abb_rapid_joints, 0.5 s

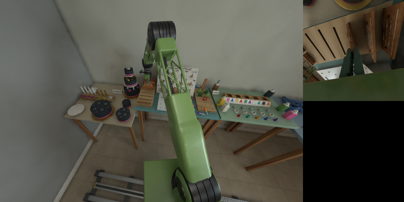R joints -11 50 85 0 45 -66, 959 167 957, 0 0 -100, 97 -22 0, 5. Torso joints 710. Base. Camera 21 189 1633, 70 -5 -71, -7 -100 0
MoveAbsJ [-10.5,50.3,85.4,-0.2,44.5,-66.4], vmax, fine, tool0;
g_MoveTo 4.9;
Set_torso [709.6];
Set_base [0.0,0.0,0.0];

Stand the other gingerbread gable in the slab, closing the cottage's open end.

MoveAbsJ [-10.5,49.0,85.0,-0.2,46.1,-66.4], vmax, fine, tool0;
g_MoveTo 0.0;
